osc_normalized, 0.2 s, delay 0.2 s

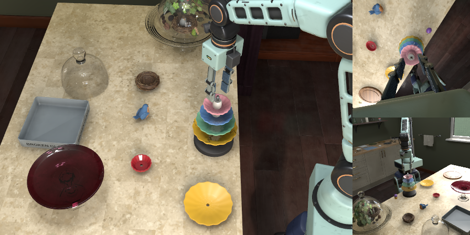R 395 -241 240, 0 0 -100, -59 -81 0, 44. Base. Camera 304 623 1143, 16 -62 -77, -97 -24 0

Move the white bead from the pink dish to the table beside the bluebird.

[0.000, 0.002, -0.072, 0.000, 0.000, 0.000, 0.36, 0.000, 0.000, 0.000]
